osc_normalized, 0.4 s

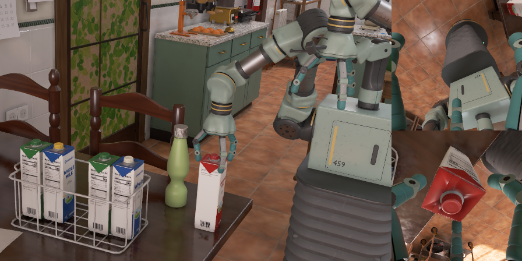R 282 -372 990, 0 0 -100, -10 100 0, 93, tips 0 -54 147, 48 27 147, -48 27 147. L 378 -71 1272, 0 0 -100, 0 -100 0, 142, tips 0 82 147, 71 -41 147, -71 -41 147. Camera 1591 101 1574, -87 -36 -34, -41 91 8

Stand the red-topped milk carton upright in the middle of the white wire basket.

[-0.005, 0.000, -0.078, 0.000, 0.000, 0.000, -0.03, 0.000, 0.037, 0.000, -0.039, -0.022, 0.000, 0.039, -0.022, 0.000, -0.004, -0.003, 0.000, 0.000, 0.000, 0.000, -1.00, 0.000, 0.000, 0.000, 0.000, 0.000, 0.000, 0.000, 0.000, 0.000]
